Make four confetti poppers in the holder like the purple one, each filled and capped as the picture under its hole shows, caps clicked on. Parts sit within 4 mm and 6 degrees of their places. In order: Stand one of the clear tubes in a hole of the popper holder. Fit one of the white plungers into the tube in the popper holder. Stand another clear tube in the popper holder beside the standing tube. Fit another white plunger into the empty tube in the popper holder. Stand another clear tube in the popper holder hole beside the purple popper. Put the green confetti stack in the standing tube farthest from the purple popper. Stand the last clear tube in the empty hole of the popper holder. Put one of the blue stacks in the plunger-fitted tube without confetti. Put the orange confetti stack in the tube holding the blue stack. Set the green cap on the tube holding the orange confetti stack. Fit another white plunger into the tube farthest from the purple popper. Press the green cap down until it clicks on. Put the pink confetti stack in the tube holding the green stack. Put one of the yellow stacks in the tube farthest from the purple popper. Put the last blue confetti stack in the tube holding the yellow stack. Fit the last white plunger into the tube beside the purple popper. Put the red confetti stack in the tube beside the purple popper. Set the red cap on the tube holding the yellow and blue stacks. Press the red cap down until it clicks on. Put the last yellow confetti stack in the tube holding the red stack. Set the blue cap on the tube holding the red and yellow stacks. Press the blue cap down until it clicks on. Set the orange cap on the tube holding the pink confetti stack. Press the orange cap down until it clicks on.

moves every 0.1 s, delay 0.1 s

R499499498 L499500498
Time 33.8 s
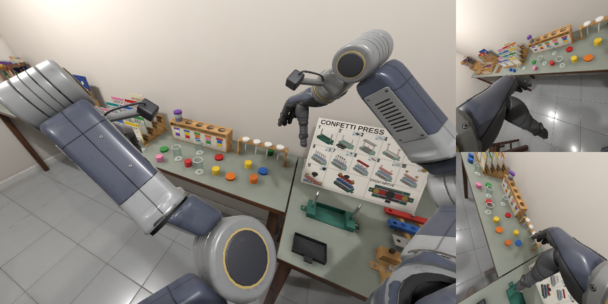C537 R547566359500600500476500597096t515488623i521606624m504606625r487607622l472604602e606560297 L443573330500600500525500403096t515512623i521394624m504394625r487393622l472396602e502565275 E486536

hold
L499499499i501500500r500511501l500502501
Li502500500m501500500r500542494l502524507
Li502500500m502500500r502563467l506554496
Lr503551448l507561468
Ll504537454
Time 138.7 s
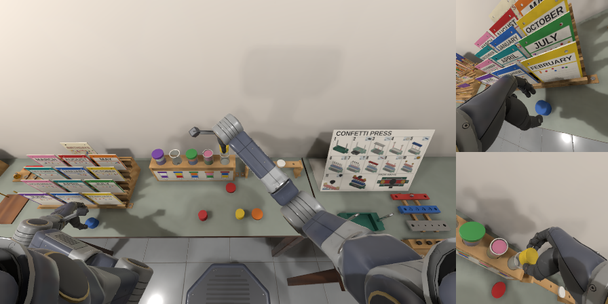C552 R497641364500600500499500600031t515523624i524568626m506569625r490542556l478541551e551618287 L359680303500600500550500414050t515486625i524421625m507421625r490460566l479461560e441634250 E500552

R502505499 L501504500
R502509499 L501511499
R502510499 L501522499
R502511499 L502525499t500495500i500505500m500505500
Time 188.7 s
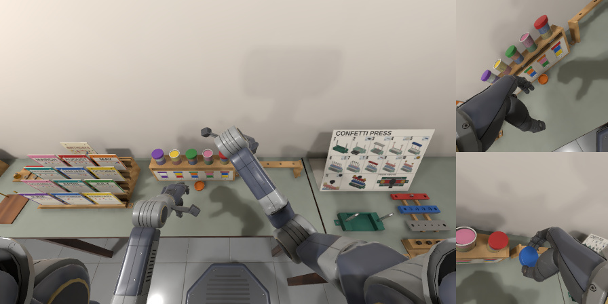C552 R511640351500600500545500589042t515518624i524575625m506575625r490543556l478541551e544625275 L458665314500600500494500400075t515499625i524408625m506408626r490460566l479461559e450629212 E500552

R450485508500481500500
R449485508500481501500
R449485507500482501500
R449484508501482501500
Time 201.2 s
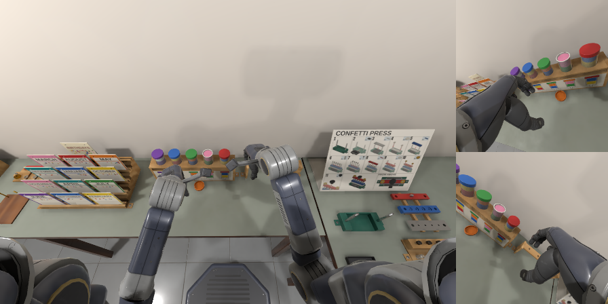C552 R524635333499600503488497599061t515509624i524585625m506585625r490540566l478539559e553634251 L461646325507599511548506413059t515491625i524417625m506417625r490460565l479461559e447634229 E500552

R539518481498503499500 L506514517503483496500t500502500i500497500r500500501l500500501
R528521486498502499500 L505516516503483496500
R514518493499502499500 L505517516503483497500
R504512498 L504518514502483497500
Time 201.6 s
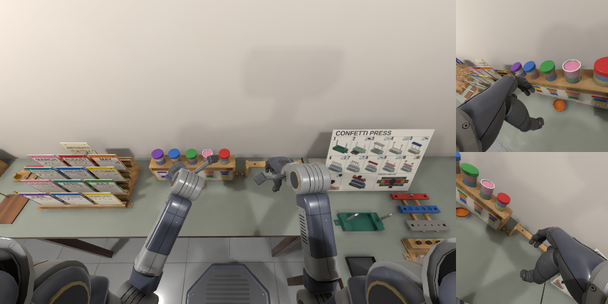C552 R541642325499600501493499600061t515509624i524585625m506585625r490540566l478539559e554635236 L463652333508598517570506429061t515491624i524415625m506415625r490460566l479461560e446635240 E500552

L504520512502483497500
R500501499 L503521511503482497500
L503523509503482497500
L503524506503483497500
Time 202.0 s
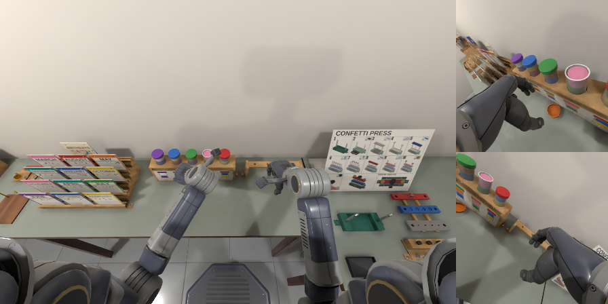C552 R542645324500600500494500600061t515509624i524585625m506585625r490540566l478539559e554634233 L465661340507597523587505450061t515491625i524415625m506415625r490460566l479461560e446634248 E500552

L502526505503483497500
L502528504503483496500
L501529502503483496500
L500526501502486497500
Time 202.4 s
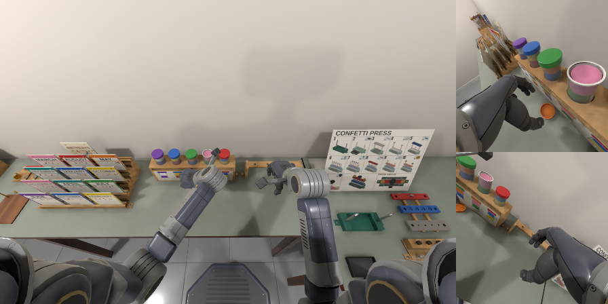C552 R542645324500600500494500600061t515509624i524585625m506585625r490540566l478539559e553634233 L466673343505596528597502475061t515491625i524415625m506415625r490460566l479461560e448633255 E500552

L500520500501490498500
L500512499501494499500
L500505499
L500501499500499500500
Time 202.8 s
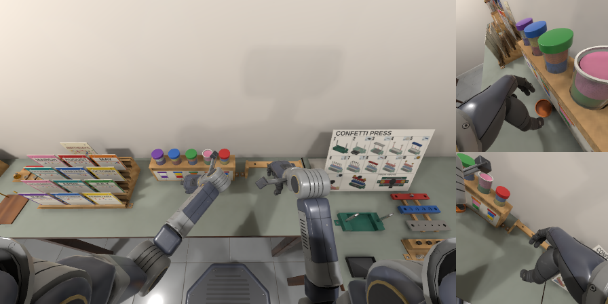C552 R542645324500600500494500600061t515509624i524585625m506585625r490540566l478539559e553634233 L466683343503595531600500491061t515491625i524415625m506415625r490460566l479461560e450632259 E500552

hold
hold
L500502500
L499506501
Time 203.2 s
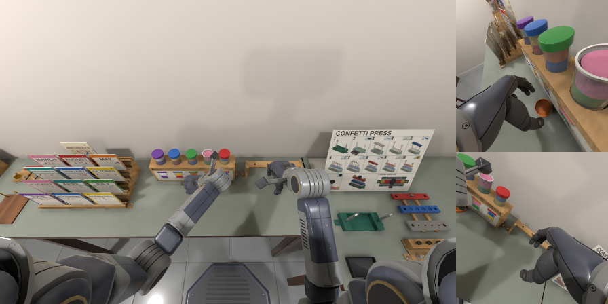C552 R542645324500600500494500600061t515509624i524585625m506585625r490540566l478539559e553634233 L466683343502595531600500492061t515491625i524415625m506415625r490460566l479461560e450632259 E500552

L499513504
L499521507
L500522507t500496500i500505500m500505500
L500516505
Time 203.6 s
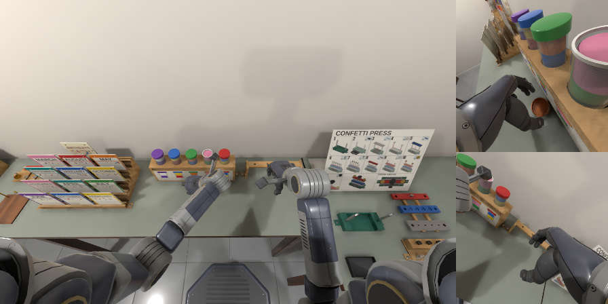C552 R542645324500600500494500600061t515509624i524585625m506585625r490540566l478539559e553634233 L466689345502595531600500492061t515491625i524415625m506415625r490460566l479461560e451632262 E500552

L500508502t500496500i500505500m500505500
L500502500t500496500i500505500m500505500
Lt500496500i500505500m500505500
Lt500496500i500505500m500505500
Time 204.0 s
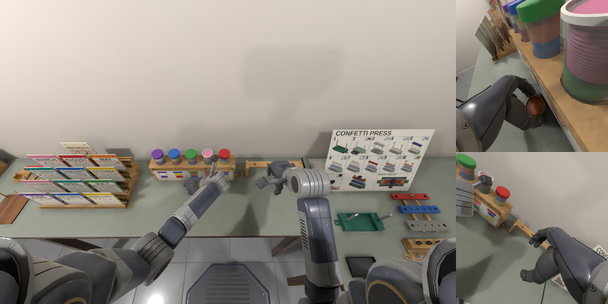C552 R542645324500600500494500600061t515509624i524585625m506585625r490540566l478539559e553634233 L466694347502595531600500492051t515487625i524421625m506420625r490460566l479461560e451631264 E500552

Lt500496500i500505500m500505500
Lt500501500i500501500m500505500
Li500499500m500505500
Lt500494499i499503499m500502499
Lt500487498i499506499m499503499r500500497l500500498
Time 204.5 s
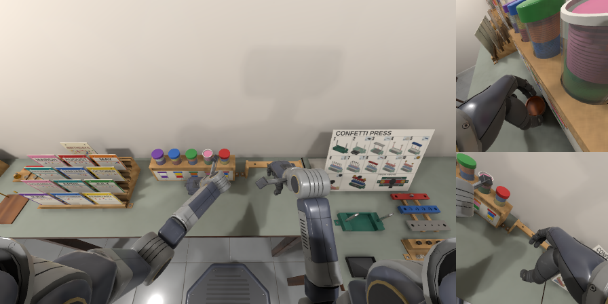C552 R542645324500600500494500600061t515509624i524585625m506585625r490540566l478539559e553634233 L466694347502595531600500492046t515486625i524425625m507426625r490460566l479461560e451631264 E500552

R498499499500500501500 L500498499t501483497i499508499m499506498l501500497
R495497499500499502500 L500495499r500500497
R487494498501498505500 L500485499t501485498i499508499r500500497l501499497
R478491497503496510500 L499472499r500500497
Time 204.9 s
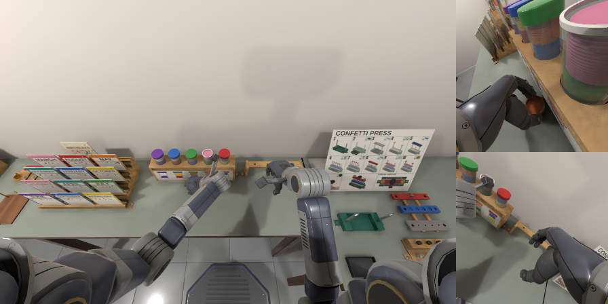C552 R541644324498600500493500600061t515509624i524585625m506585625r490540566l478539559e553634233 L466692347502595531600500492040t515481624i523429625m506424625r490460563l479461557e451631263 E500552

R472489496504494514500 L499462499t501486498i500505499m500509498r500500497l500500498
R471488496504493516500 L500457499r500500497l500500498
R471488497503493517500 L500456499
R473489498504494517500 L500456500r500499497l500499498
